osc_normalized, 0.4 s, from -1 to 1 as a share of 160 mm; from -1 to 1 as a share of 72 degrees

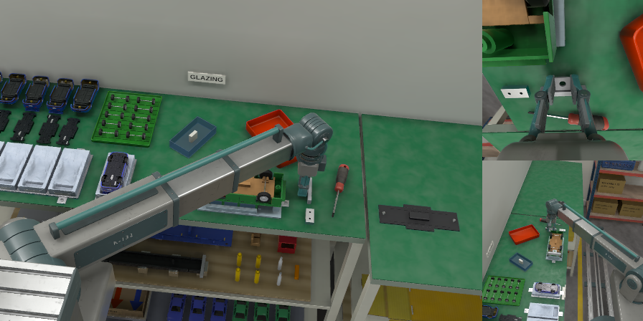R 544 -568 23, 0 0 -100, 100 1 0, 25. Base. Camera -562 -425 1337, 67 2 -74, 9 -99 5

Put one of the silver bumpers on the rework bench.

[0.001, -0.001, 0.004, 0.000, 0.000, 0.000, 0.13, 0.000, 0.000, 0.000]
